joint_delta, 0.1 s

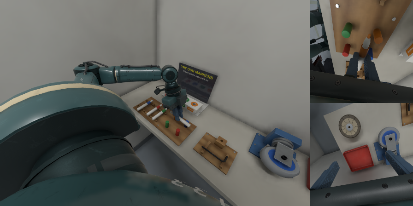R joints 115 37 -100 83 -71 98 -135, 508 -204 266, 0 0 -100, 0 100 0, 110. L joints 52 74 -57 115 95 -75 -51, 397 280 70, 6 -37 -93, 100 7 3, 15. Torso joints 348. Base. Head 51 41. Camera 82 66 477, 47 59 -66, 78 -62 0

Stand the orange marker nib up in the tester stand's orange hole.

L541484505533445431514485 B500500500
